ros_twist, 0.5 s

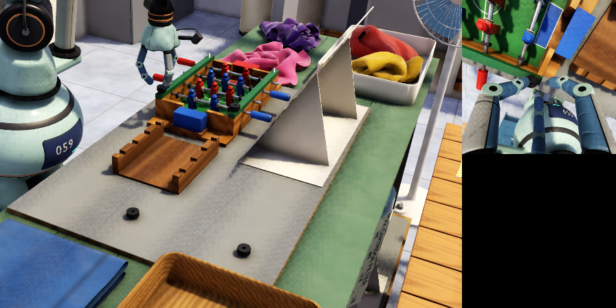R 204 192 128, 0 1 -100, -10 -100 -1, 36, tips 0 -27 147, 22 13 147, -23 13 147. Base. Camera 885 -963 726, -32 79 -52, 91 41 6

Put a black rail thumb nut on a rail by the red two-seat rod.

twist: {linear: {x: 0.103, y: -0.250, z: 0.025}, angular: {x: 0.00, y: -0.01, z: 0.63}}
gripper: {position: 0.036}
thumb: {thumb_x: 0.000, thumb_y: 0.000, thumb_z: 0.000}
index: {index_x: 0.000, index_y: 0.000, index_z: 0.000}
middle: {middle_x: 0.000, middle_y: 0.000, middle_z: 0.000}
cmd_vel: {linear: {x: 0.000, y: 0.000}, angular: {z: 0.000}}
